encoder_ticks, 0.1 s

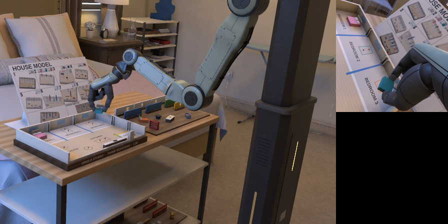R joints -3 16 95 20 -79 -32, 652 118 103, 2 0 -100, 80 60 2, 14, tips 20 33 148, 21 78 150, 8 54 76, -14 51 67. Torso joints 725. Base. Camera -610 1330 658, 57 -77 -30, -78 -61 10
2011,2232,3134,2277,1151,1682,14,20,33,148,21,78,150,8,54,76,-14,51,67,725,0,0,2048

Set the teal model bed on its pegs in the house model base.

1995,2263,3085,2323,1140,1598,0,22,50,143,23,60,145,8,54,76,-13,51,67,725,0,0,2048
